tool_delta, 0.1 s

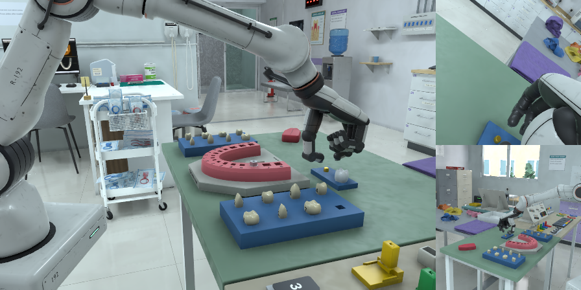R 257 264 728, 0 100 0, 96 0 28, 13, tips 24 42 155, 25 92 156, 9 61 105, -14 57 94, -30 56 85. Base. Camera 301, -1 28 96, 100 2 0

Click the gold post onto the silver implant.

R500500506500500500497t500503500i500497500m500500500r500500500l500500500
